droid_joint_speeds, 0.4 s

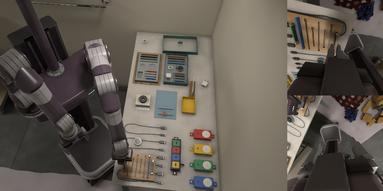R joints -10 -3 37 117 0 29 10, 320 -135 1053, 0 0 -100, 0 -100 0, 94. L joints -25 56 18 76 0 31 -22, 472 3 889, 0 0 -100, -73 -68 0, 10. Torso joints 801. Base. Camera 853 -194 2146, -41 36 -84, 66 75 0

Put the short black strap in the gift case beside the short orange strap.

[0.00, 0.00, 0.00, 0.00, 0.00, 0.00, 0.00, 0.00, -0.01, 0.10, 0.00, -0.07, 0.00, -0.03, 0.01, 0.89, 0.000, 0.000, 0.000, 0.000]
